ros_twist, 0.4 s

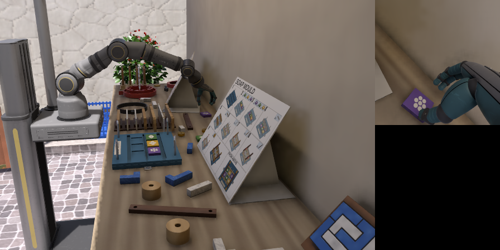R 678 22 67, -3 17 -99, 99 17 0, 48, tips 13 9 105, 18 70 105, 4 70 105. Base. Camera 329 -1545 490, 16 94 -32, 99 -16 0

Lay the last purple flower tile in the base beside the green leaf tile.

twist: {linear: {x: 0.005, y: 0.004, z: -0.101}, angular: {x: 0.01, y: 0.00, z: -0.04}}
gripper: {position: 0.052}
thumb: {thumb_x: 0.000, thumb_y: 0.000, thumb_z: 0.000}
index: {index_x: 0.000, index_y: 0.000, index_z: 0.000}
middle: {middle_x: 0.000, middle_y: 0.000, middle_z: 0.000}
cmd_vel: {linear: {x: 0.000, y: 0.000}, angular: {z: 0.000}}
